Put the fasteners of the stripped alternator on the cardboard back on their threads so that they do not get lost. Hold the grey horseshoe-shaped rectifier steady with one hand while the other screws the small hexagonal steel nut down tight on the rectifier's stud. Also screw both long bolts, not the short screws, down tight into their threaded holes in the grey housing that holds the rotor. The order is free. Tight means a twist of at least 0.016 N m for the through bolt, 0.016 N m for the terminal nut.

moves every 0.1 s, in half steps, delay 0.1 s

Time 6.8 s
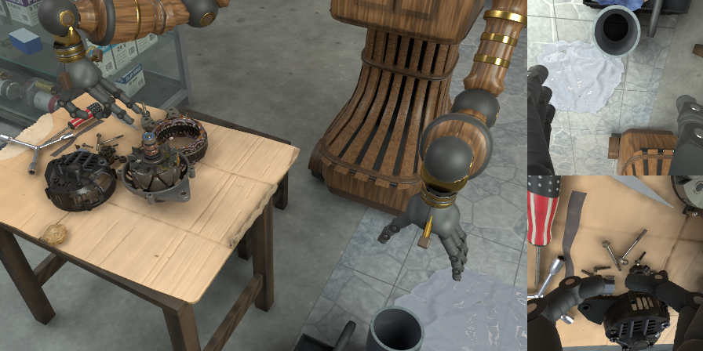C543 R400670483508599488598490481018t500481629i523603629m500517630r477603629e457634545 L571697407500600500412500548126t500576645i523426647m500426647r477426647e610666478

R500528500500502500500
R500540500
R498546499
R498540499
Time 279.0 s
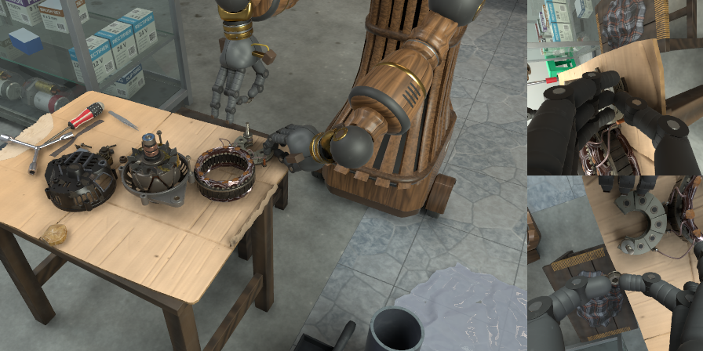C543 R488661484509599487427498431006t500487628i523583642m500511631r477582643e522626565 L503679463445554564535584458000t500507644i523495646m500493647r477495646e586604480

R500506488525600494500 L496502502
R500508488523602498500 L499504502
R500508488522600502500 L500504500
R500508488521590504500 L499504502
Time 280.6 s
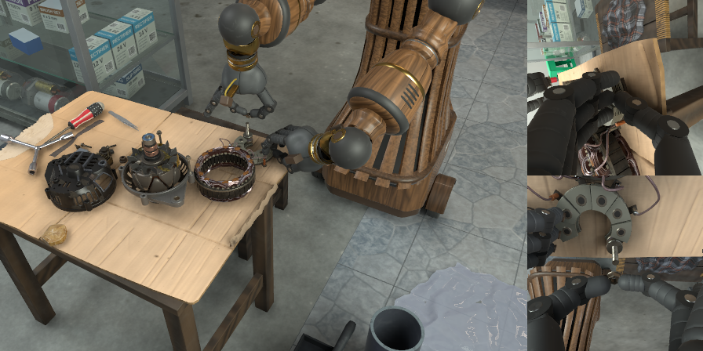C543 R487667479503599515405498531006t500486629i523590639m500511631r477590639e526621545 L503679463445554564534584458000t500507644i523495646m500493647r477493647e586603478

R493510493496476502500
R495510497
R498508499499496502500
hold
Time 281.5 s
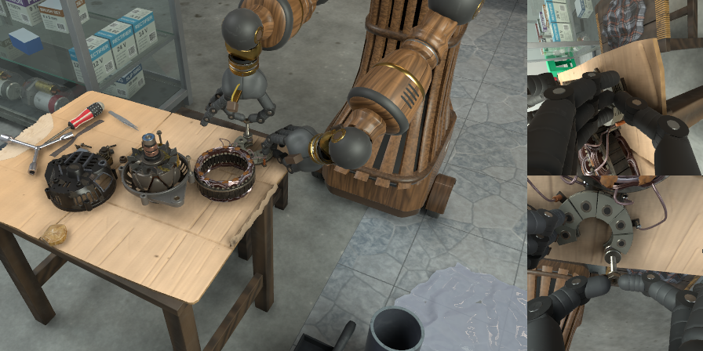C543 R486669477499599513402496518006t500486629i523590639m500511631r477590639e527622545 L503679463445554564534584458000t500507644i523495646m500493647r477493647e586603478

R500502500
R500502500
hold
hold
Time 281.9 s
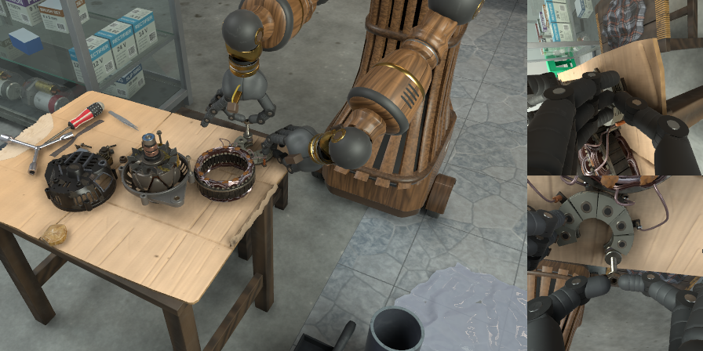C543 R486670477499599513402496518006t500486629i523590639m500511631r477590639e527622545 L503679463445554564534584458000t500507644i523495646m500493647r477493647e586603478

R500502500
hold
R500504500
hold
R502504501
hold
Rt500503499m500496498r500499500
Ri500499501r500498501
R500504500501504498500t500503498i500497502m500495497r500496502
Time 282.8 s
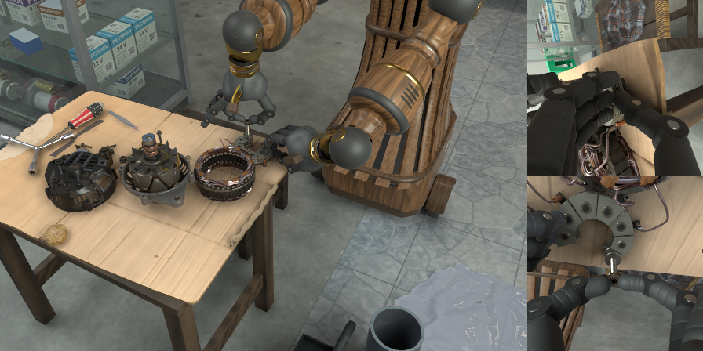C543 R486670477499599513402496518006t500486629i523590639m500511631r477590639e527622545 L503679463445554564534584458000t500507644i523495646m500493647r477493647e586602478

R500504500501526498500i500496502r500496503
R499504502500550500500r500495503
R499502502500560500500i500496502
R500502500500560500500
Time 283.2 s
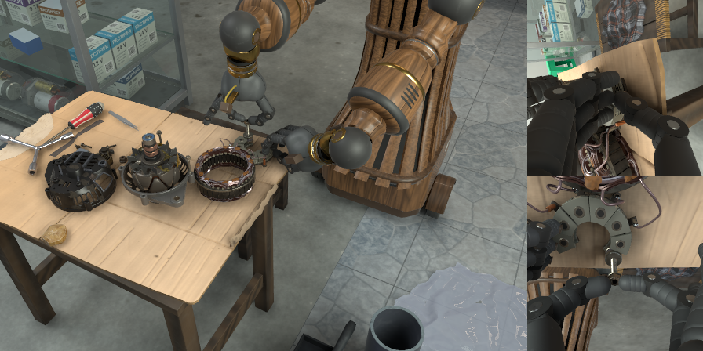C543 R486671477502599513407497537007t500487628i523586641m500511630r477586641e525622545 L503679463445554564534584458000t500507644i523495646m500493647r477493647e586603478

R500502500500560500500
R502502501500562500500
R502502501501562498500
R502502501501560498500
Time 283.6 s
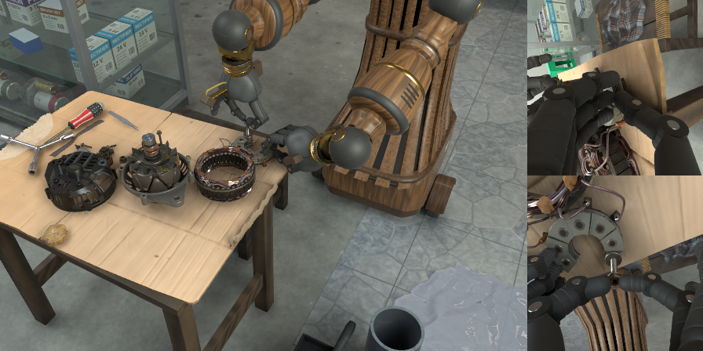C543 R486671478507599511434496575007t500487628i523584642m500511630r477583642e522622546 L503679463445554564534584458000t500507644i523495646m500493647r477493647e586603478

R500502500500560500500
R500502500500562500500 Lt500497499i500502500m500504499r500504499
R501502498500562500500
R501502498500560500500 Li500501499
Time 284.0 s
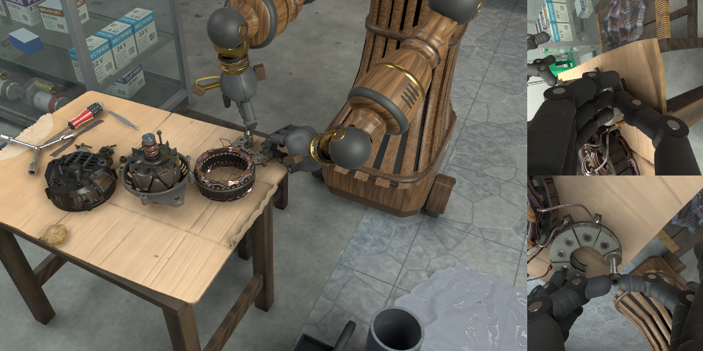C543 R486671478512599507475496597007t500487628i523583642m500511630r477583642e520622549 L503679463445554564534584458000t500507644i523495646m500493647r477493647e586603478

R503502499500560500500i500499501m500494498r500499501 Lm500504498
R503502499500558500500
R501502498498536499500
hold
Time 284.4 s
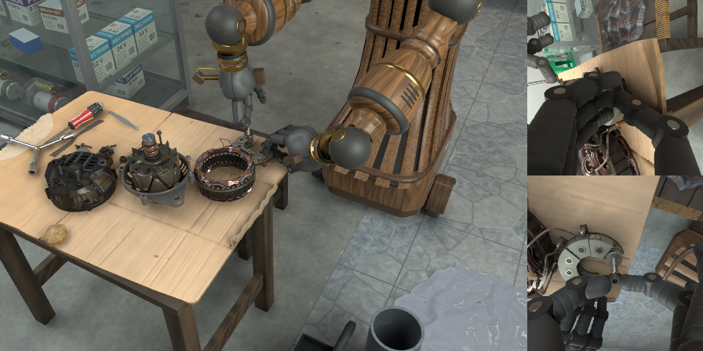C543 R487671478513599501520496598007t500487628i523583643m500512630r477583643e519623552 L503679463445554564534584458000t500507644i523497645m500493647r477493647e586603478

Rr500501499
hold
Rt500502499m500495498
R501502498500500500500t500501500m500498500r500500501
Rt500499500m500501500r500499501
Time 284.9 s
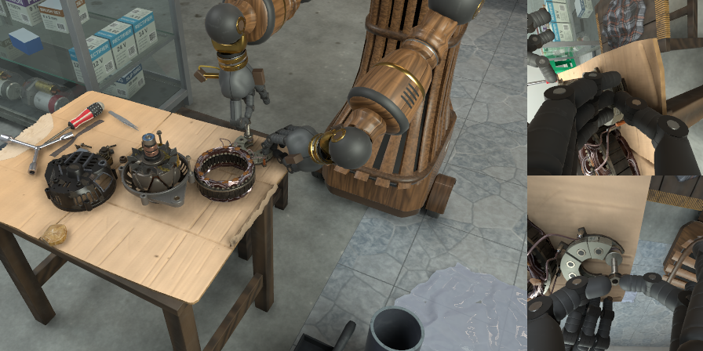C543 R487671478514599500525497597007t500487628i523583643m500512630r477584642e519623553 L503679463445554564534584458000t500507644i523496645m500493647r477493647e586603478

Rt500498500m500502500
Rt500496500m500504500
Rt500495500m500505500
Ri500501499r500502499
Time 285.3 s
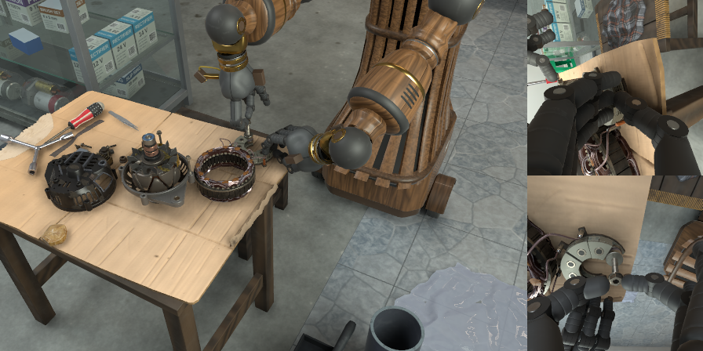C543 R487671478514599500525497597012t500485628i523583643m500514630r477582644e519623552 L503679463445554564534584458000t500507644i523496645m500493647r477493647e586603478

R500500500i500510494m500502500r500511493
R500500500500494500500i500513491r500515490
R501500498501460503500t500499501i500513491r500514490
R499500497499424506500t500499501i500511492r500510492
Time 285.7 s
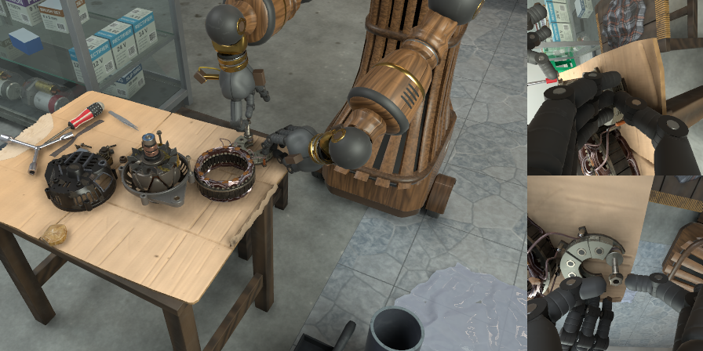C543 R487671478513599501519497598017t500482628i523592637m500517630r477594636e519623552 L503679463445554564534584458000t500507644i523496645m500493647r477493647e586603478

R499500497499408506500i500508494r500506495
R500500500497406505500r500504497
R500500500495404504500
R500500500495402504500i500501499r500501499
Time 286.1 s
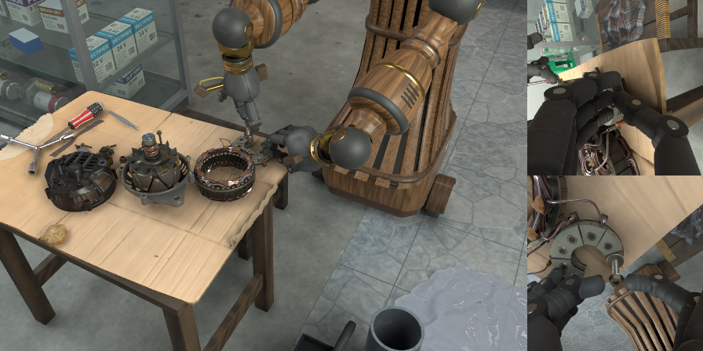C543 R487671478507600506452498588018t500481629i523601630m500517630r477602630e523623549 L503679463445554564534584458000t500507644i523496645m500493647r477493647e586603478

R501500498495402504500
R501500498493402503500i500502498
R500500500493402500500r500502498
R499500502494402499500
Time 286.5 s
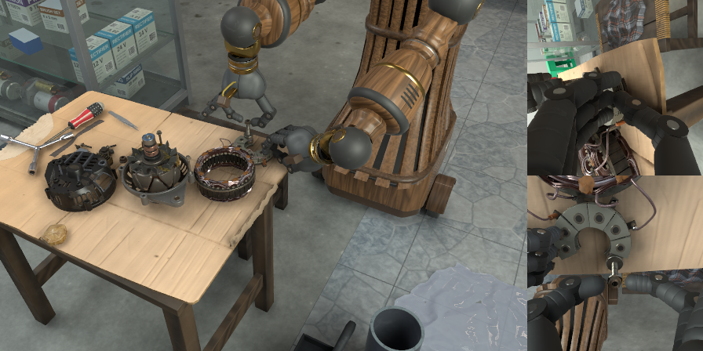C543 R487671477500600504405499530018t500481629i523601631m500517630r477601631e527623549 L503679463445554564534584458000t500507644i523496645m500493647r477493647e586603478

R500500500494404499500
R500500500496436500500
R500500500498476499500
hold
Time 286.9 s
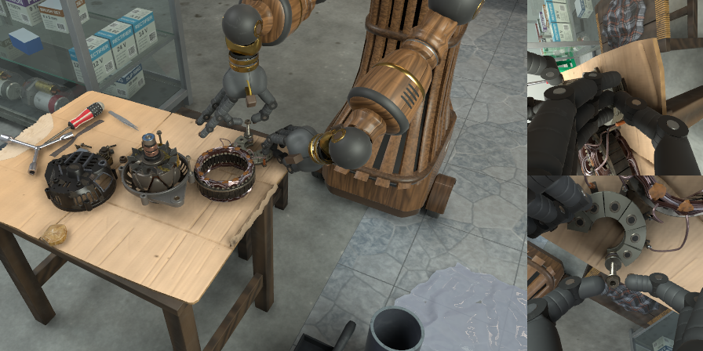C543 R487671477500600500403500474018t500481629i523601631m500517630r477601631e527624552 L503679463445554564534584458000t500507644i523496645m500493647r477493647e586603478

R500500500500500500500
hold
R501498503
R500498504
R501498503
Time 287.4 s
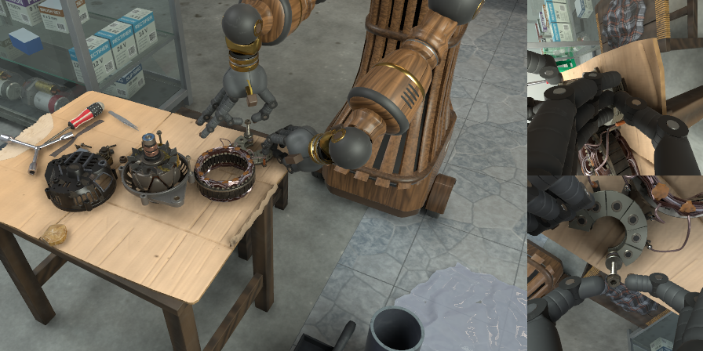C543 R487671477500600500404500474018t500481629i523601631m500517630r477601631e527624552 L503679463445554564534584458000t500507644i523496645m500493647r477493647e586603478

Rt500503500i500502498m500498501r500502498
Rt500505500m500496501
Rt500505500m500495500
Rt500504500m500495500
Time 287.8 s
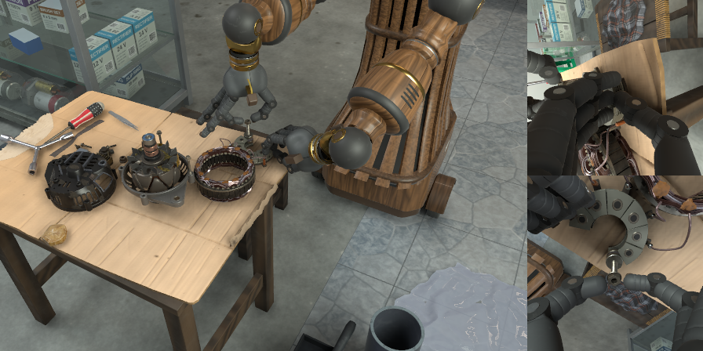C543 R487671478500600500404500474013t500484629i523600631m500515631r477600631e527624552 L503679463445554564534584458000t500507644i523496645m500493647r477493647e586603478

Rt500503500m500495500
Rt500498500m500495500
Rt500500499i500502498m500498499
Rt500502498i500499500m500496497r500499500
R500502500500502500500i500496503r500496503
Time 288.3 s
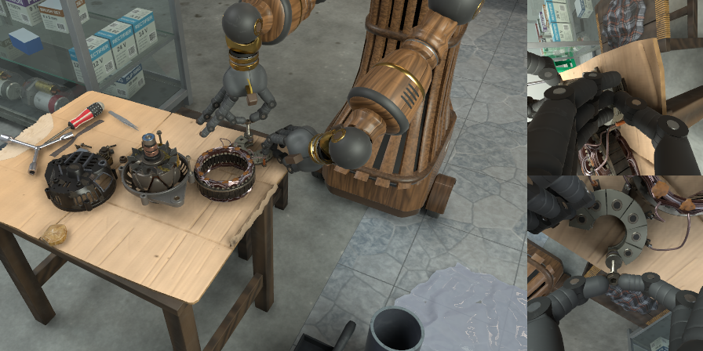C543 R487671478500600500404500474008t500485629i523600632m500511631r477600632e527624552 L503679463445554564534584458000t500507644i523496645m500493647r477493647e586603478

R500500500500534500500t500504498i500495504m500495497r500495504
R501500503500574500500i500497502r500497502
R499502502500594500500t500503499i500499501r500499501
R500502500500598500500m500495498
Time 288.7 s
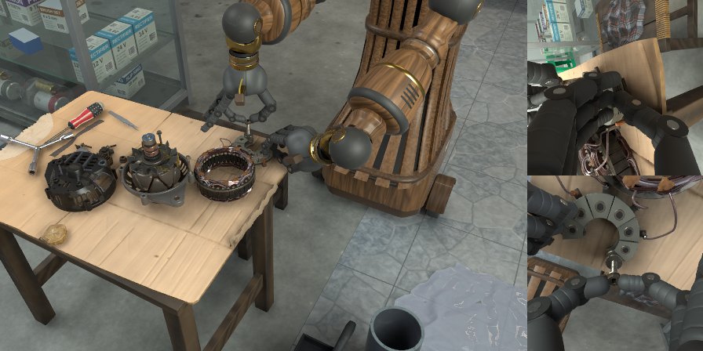C543 R487671478500600500401500511007t500486628i523591639m500510630r477591639e527624552 L503679463445554564534584458000t500507644i523496645m500493647r477493647e586603478

R500502500500598500500i500501499r500501499
R500502500500598500500
R500502500500600500500
R500502500500600500500i500497502r500497502
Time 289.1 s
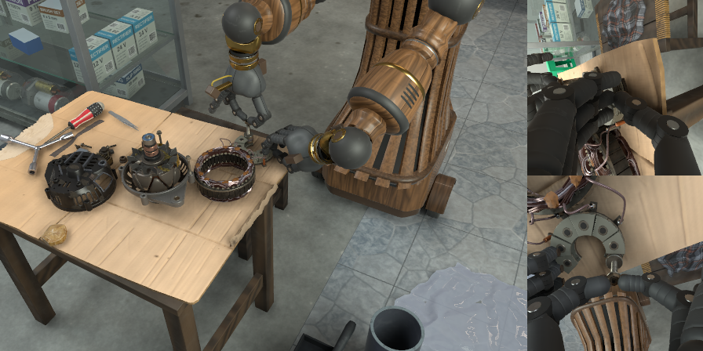C543 R487671478500600500435500576007t500486628i523591638m500510630r477591639e527624552 L503679463445554564534584458000t500507644i523496645m500493647r477493647e586602478

R501502498500598500500
R501502498500598500500
R501502498500596500500
R499502497500564500500
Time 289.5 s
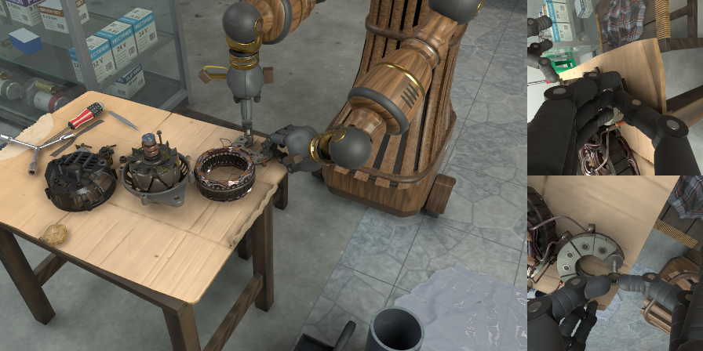C543 R487671478500600500506500600007t500486628i523588640m500511630r477588640e528624553 L503679463445554564534584458000t500507644i523496645m500493647r477493647e586603478

R499502497500524500500
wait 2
Rt500501499m500497498
Rt500501500m500499500
Rt500499500m500501500
Rt500497500m500503500
Rt500495500m500504500
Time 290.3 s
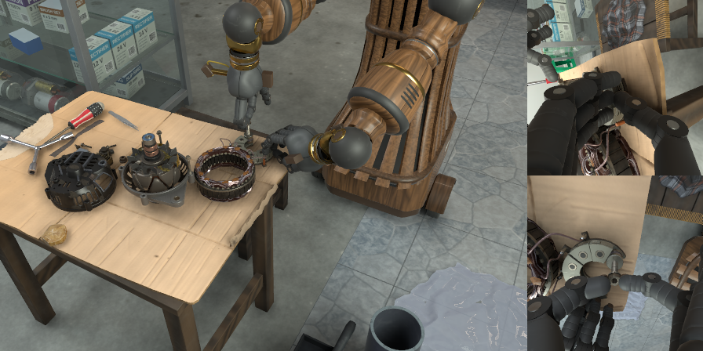C543 R487671478500600500526500597007t500486628i523588640m500511630r477588641e528624553 L503679463445554564534584458000t500507644i523496645m500493647r477493647e586603478

Rt500495500m500505500
Rt500497500i500502499r500502499
Ri500508494r500508494
Ri500508494r500508494
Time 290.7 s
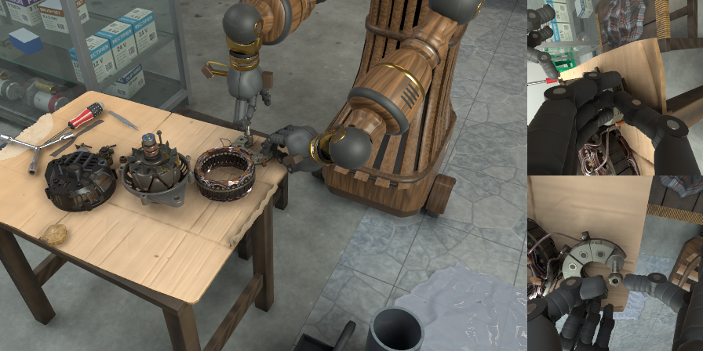C543 R487671478500600500525500597016t500482628i523589640m500516630r477589640e528624552 L503679463445554564534584458000t500507644i523496645m500493647r477493647e586603478

Rt500499501
R500500500500484500500i500505496r500506496
R499500502500446500500i500505496
R499500502500414500500i500510491r500508493
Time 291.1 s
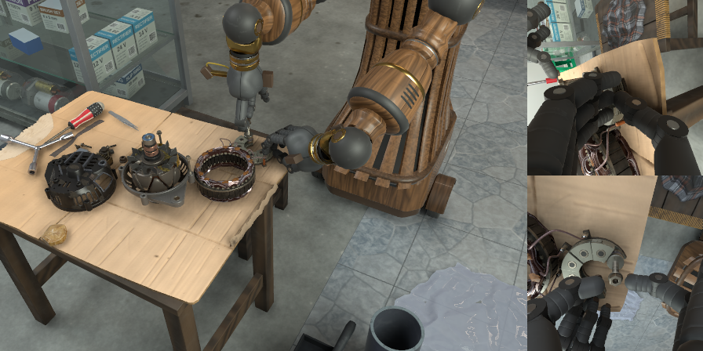C543 R487671478500600500514500599018t500481629i523594637m500517630r477595636e528624552 L503679463445554564534584458000t500507644i523496645m500493647r477493647e586603478

R500500500500402500500
R500498500500402500500i500507494r500505496
R500498500500402500500i500507494
R498500499500402500500i500504496
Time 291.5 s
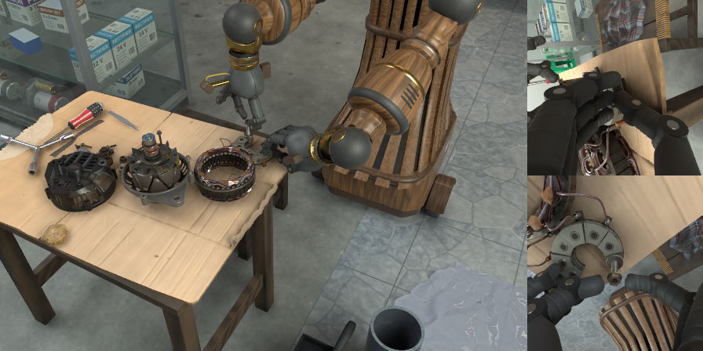C543 R487671478500600500444500583019t500481629i523599632m500517630r477602629e528624553 L503679463445554564534584458000t500507644i523496645m500493647r477493647e586603478

R498500499500402500500i500503497
R500500500500402500500i500501499
R500500500500402500500
R500500500500400500500
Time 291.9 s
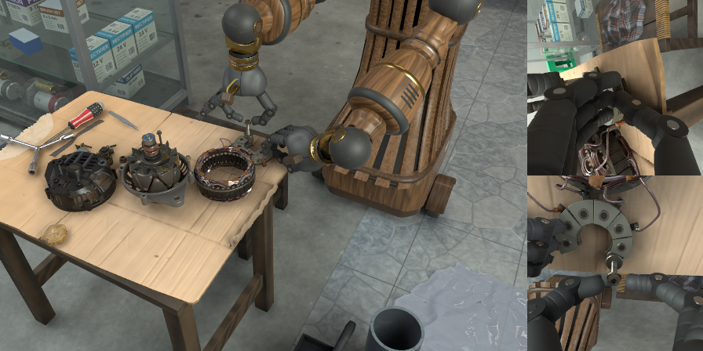C543 R487671478500600500402500521019t500481629i523603629m500517630r477603629e527624552 L503679463445554564534584458000t500507644i523496645m500493647r477493647e586603478

R500500500500416500500t500505500m500496501
R500500500500456500500
Rt500505500m500495500
Rt500504500m500495500
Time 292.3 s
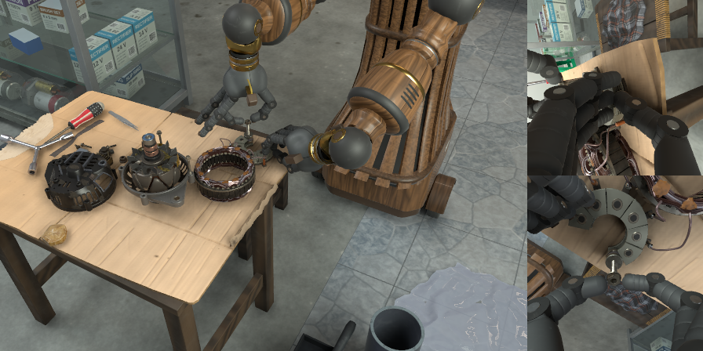C543 R487671478500600500404500473012t500484629i523603629m500514631r477603629e527624552 L503679463445554564534584458000t500507644i523496645m500493647r477493647e586603478

Rt500499500m500495500
Rm500498500
Rt500501499i500498501m500497498r500499501
Rt500503498i500494505m500495497r500496504
R500500500500516500500i500494505r500493506
R500500500500554500500t500504498i500494505r500493506
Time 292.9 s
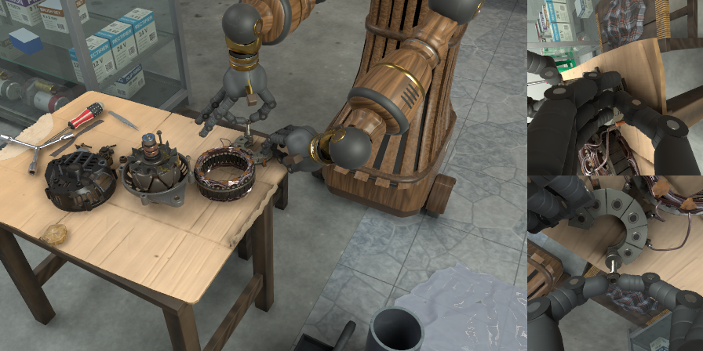C543 R487671478500600500404500474008t500485629i523600631m500510631r477601630e527624552 L503679463445554564534584458000t500507644i523496645m500493647r477493647e586603478

R500500500500586500500i500494505m500495498r500494505
R500500500500598500500t500503499i500493505r500495504
R500500500500598500500i500493504m500495497
R500502500499598502500i500494504
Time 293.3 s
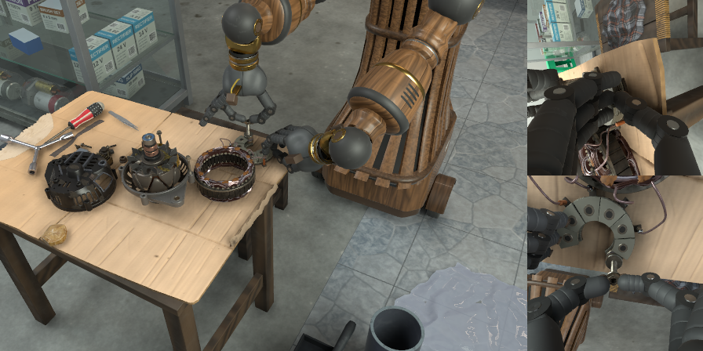C543 R487671478500600500404500530007t500486628i523593637m500510631r477594637e527624552 L503679463445554564534584458000t500507644i523496645m500493647r477493647e586603478

R500502500499600502500i500494504
R500500500500600500500i500494503
R500502500500598500500i500497502
R500502500500598500500i500498501r500499500
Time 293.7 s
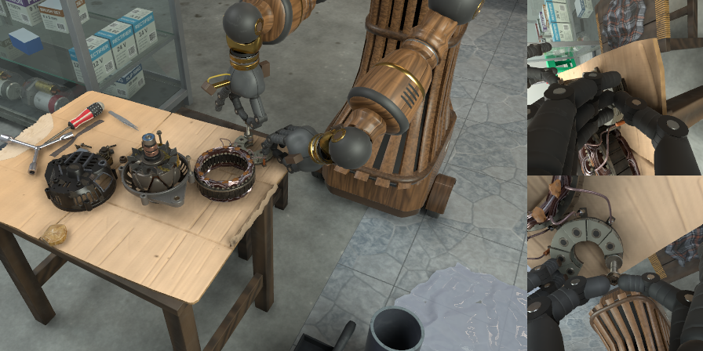C543 R487671478500600500452500587007t500486628i523585642m500510630r477592638e528624553 L503679463445554564534584458000t500507644i523496645m500493647r477493647e586603478

R501502498500598500500
R501502498500582500500
R498500499500544500500i500499500r500495503
hold
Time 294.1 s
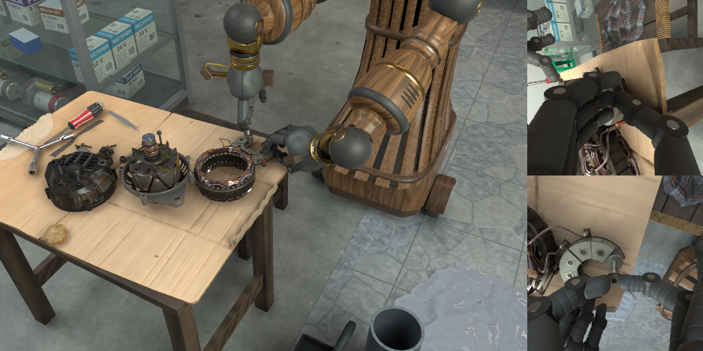C543 R487671478499600500520500598007t500486628i523583643m500511630r477590638e528624553 L503679463445554564534584458000t500507644i523496645m500493647r477493647e586602478

Rr500494503 Lr500504498
hold
Rt500501500m500497499r500499500
Rt500501500m500499500r500503499
Rt500499500m500501500
Rt500497500m500503500
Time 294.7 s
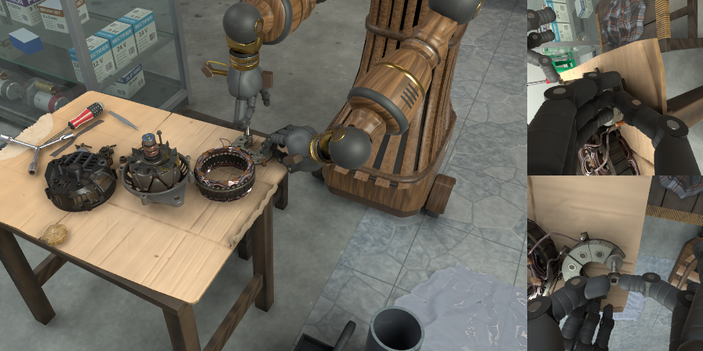C543 R487671478499600500525500597007t500486628i523582643m500511631r477586641e528624553 L503679463445554564534584458000t500507644i523496645m500493647r477493647e586602478

R500502500t500495500m500504500
Rm500505500
Ri500506497m500504500r500504497
Ri500512493m500503500r500510493
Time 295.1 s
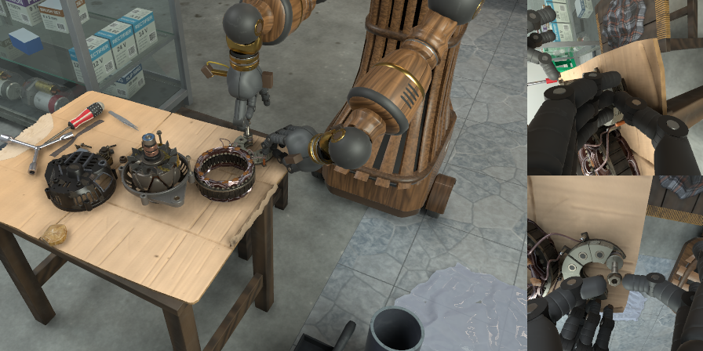C543 R487671478499600500525500597015t500482628i523582643m500515630r477587641e528624552 L503679463445554564534584458000t500507644i523496645m500493647r477493647e586602478

Ri500515490r500511492
Ri500512491r500510492
R500500500500484500500i500509493r500507494
R500500500500446500500
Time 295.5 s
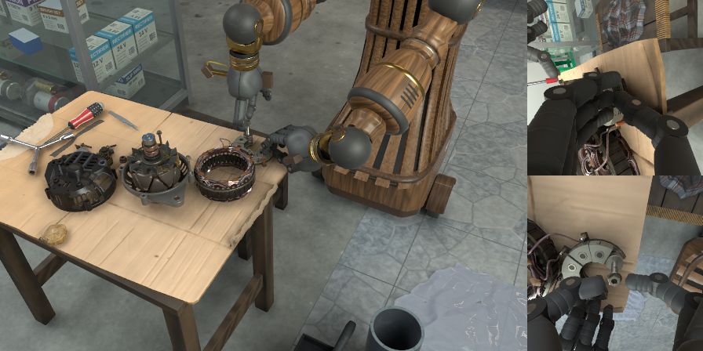C543 R487671478499600500523500597018t500481628i523598633m500517631r477599632e528624553 L503679463445554564534584458000t500507644i523496645m500493647r477493647e586602478

R500500500500414500500
R500498500500404500500i500501499
R500498500500402500500i500501499r500501499
R500500500500400500500
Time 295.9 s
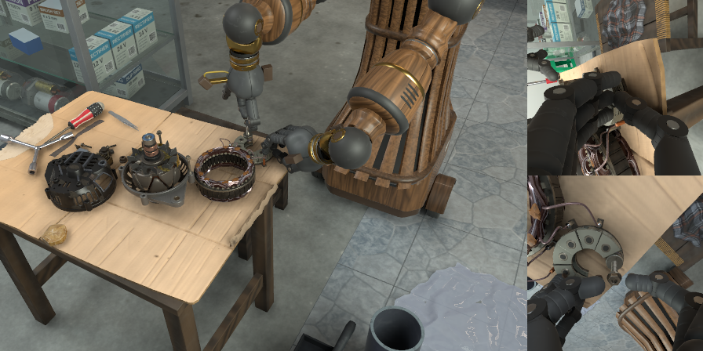C543 R487671478499600500461500592018t500481628i523602630m500517631r477602630e528624553 L503679463445554564534584458000t500507644i523496645m500493647r477493647e586602478

R500500500500402500500
R500500500500402500500
R500500500500402500500
R500500500500402500500
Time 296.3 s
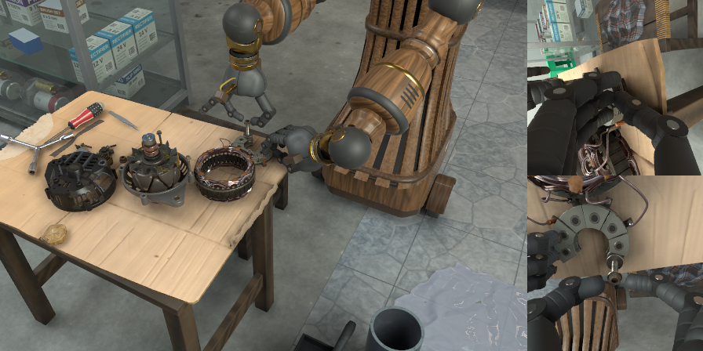C543 R487671478500600500408500539018t500481628i523602629m500517631r477602629e528624553 L503679463445554564534584458000t500507644i523496645m500493647r477493647e586602478

R498500499500402500500
R498500499500416500500t500505500m500495500
R500498500500456500500
R500498500500488500500m500495500
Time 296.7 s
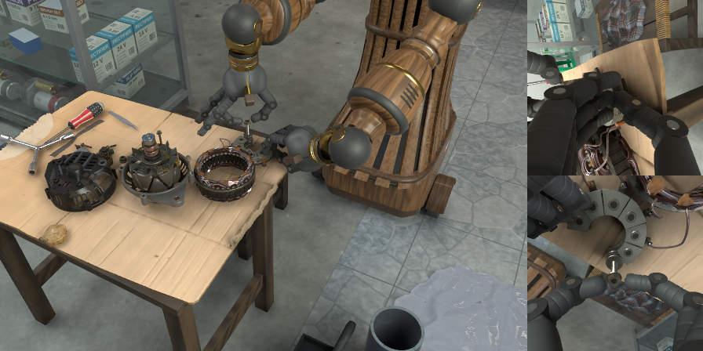C543 R487671478500600500403500475014t500483628i523602629m500515631r477602629e527624553 L503679463445554564534584458000t500507644i523496645m500493647r477493647e586602478

Rt500503500m500495500
Rt500503500m500495500
Rt500498500m500499500
Rt500500499i500498502m500497498r500498502
Rt500502498i500494505m500495496r500495504
R502502501500516500500r500494505
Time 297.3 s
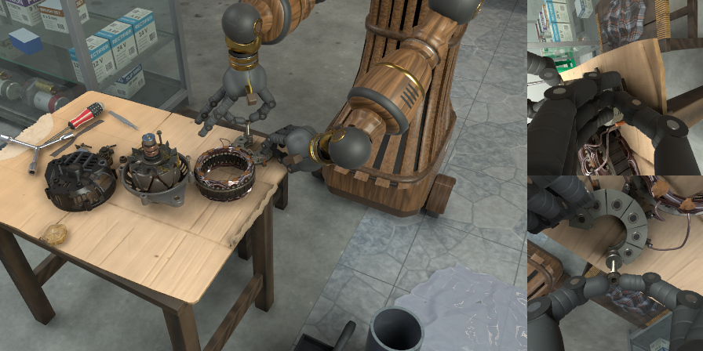C543 R487671478500600500404500473008t500485629i523602629m500511631r477602629e527624553 L503679463445554564534584458000t500507644i523496645m500493647r477493647e585602478

R502500501500556500500t500503499i500494505m500495498r500494505
R502500501500586500500i500494505r500494505
R500502500500596500500i500493505r500493505
R500502500500598500500i500493505r500493504
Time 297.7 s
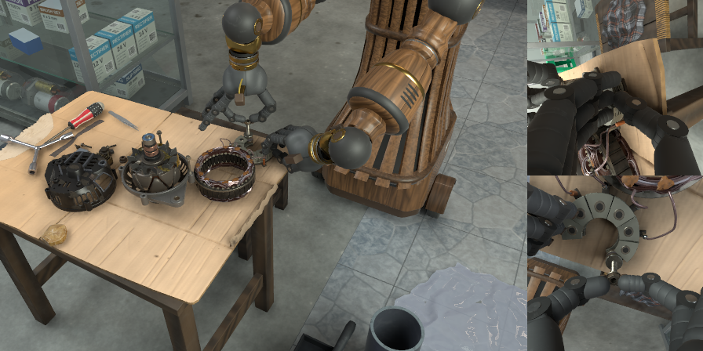C543 R487671478500600500401500511007t500486628i523595635m500510630r477595635e528624553 L503679463445554564534584458000t500507644i523496645m500493647r477493647e586602478

R500502500500600500500r500493504
R500502500500600500500i500496502r500493504
R500502500500598500500
R500502500500598500500i500498501r500496503
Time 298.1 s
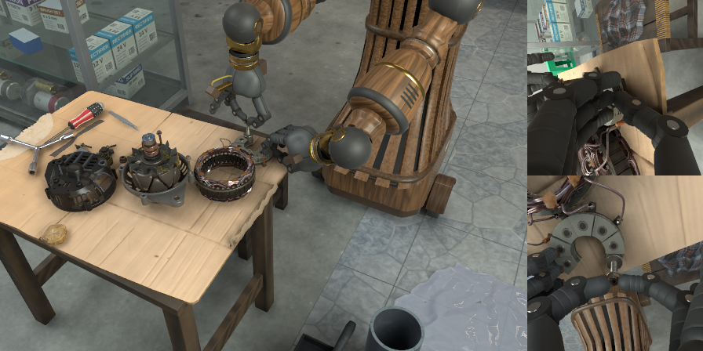C543 R487671478500600500436500577007t500486628i523588640m500510630r477587640e528624553 L503679463445554564534584458000t500507644i523496645m500493647r477493647e585602478

R500502500500598500500i500496502
R498502499500598500500
R498502499500582500500
R498502499500544500500
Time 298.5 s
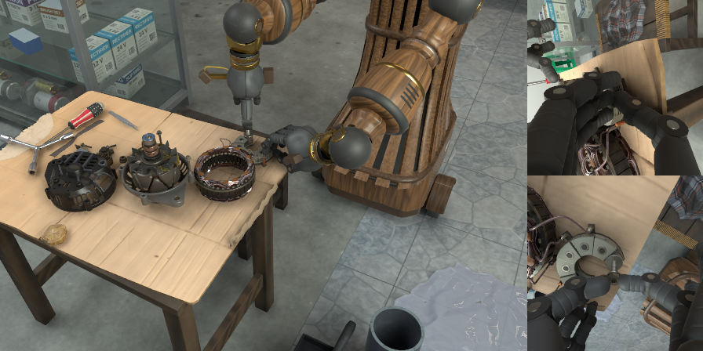C543 R487671478499600500506500600007t500486628i523584642m500511630r477583643e528624553 L503679463445554564534584458000t500507644i523496645m500493647r477493647e585602478

Rr500501499
hold
hold
Rt500501499m500497499r500499500
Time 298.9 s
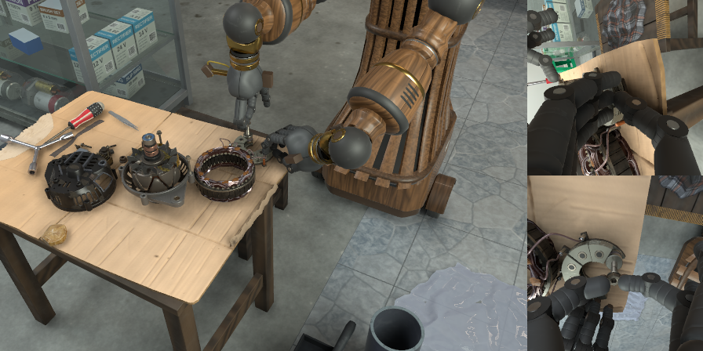C543 R487671478499600500526500597007t500486628i523583643m500511630r477583643e528624553 L503679463445554564534584458000t500507644i523496645m500493647r477493647e585602478

Rt500501500m500499500r500499501
Rt500499500m500501500
Rt500497500m500503500
Rt500495500m500504500
Rm500504500
Ri500506497m500504500r500506497
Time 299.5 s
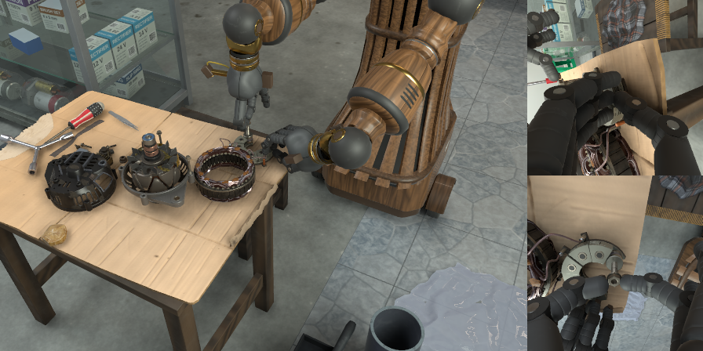C543 R487671478499600500525500597011t500484628i523583643m500513630r477583643e528624553 L503679463445554564534584458000t500507644i523496645m500493647r477493647e586602478

Ri500512493r500511493
Rt500499501i500513491r500514490
Ri500511492
R500500500500484500500i500508493r500508494
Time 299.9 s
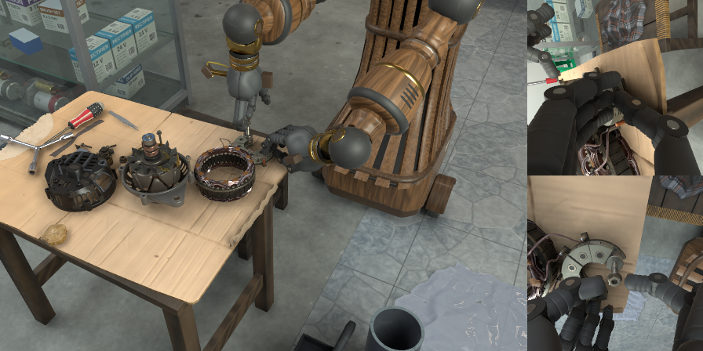C543 R487671478499600500525500597018t500481628i523593637m500517630r477591639e528624553 L503679463445554564534584458000t500507644i523496645m500493647r477493647e586602478

R500500500500446500500i500506495
R500500500500414500500
R500498500500404500500r500504496
R500498500500402500500r500504496
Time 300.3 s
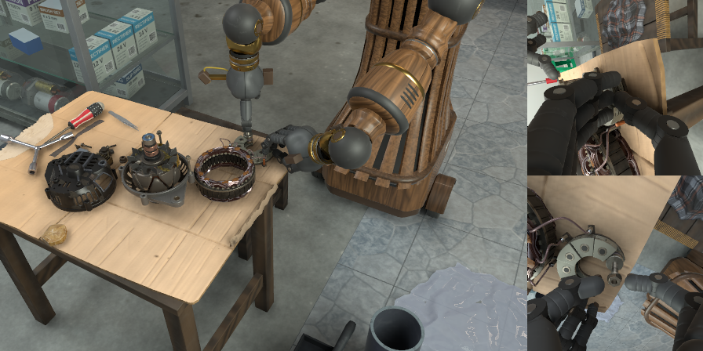C543 R487671478500600500488500599018t500481629i523602630m500517630r477598633e528624553 L503679463445554564534584458000t500507644i523496645m500493647r477493647e586602478

R500500500500402500500
R500500500500402500500
R500500500500400500500
R500500500500400500500
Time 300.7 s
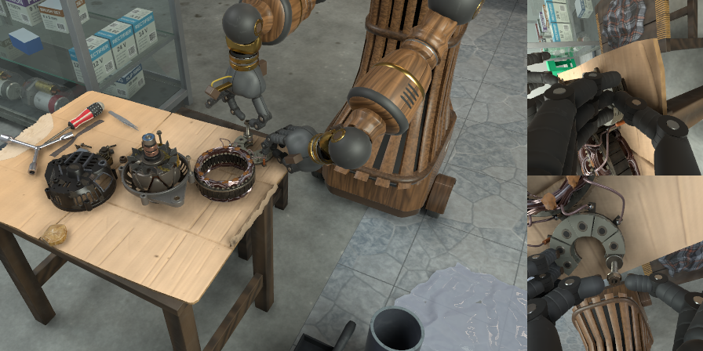C543 R487671478500600500423500564018t500481629i523603629m500517630r477598633e528624553 L503679463445554564534584458000t500507644i523496645m500493647r477493647e586602478

R500500500500402500500
R498500499500402500500
R498500499500418500500t500505500m500496501r500505496
R500498500500456500500
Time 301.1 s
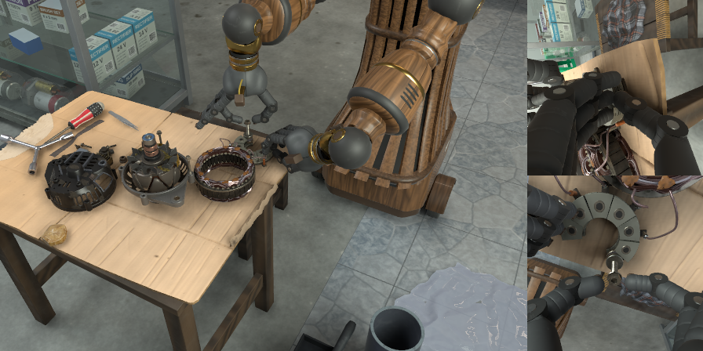C543 R487671478500600500400500492018t500481629i523603629m500517630r477598633e527624553 L503679463445554564534584458000t500507644i523496645m500493647r477493647e586602478

Rt500505500m500495500
Rt500504500m500495500
Rt500503500m500495500
Rt500498500m500498500
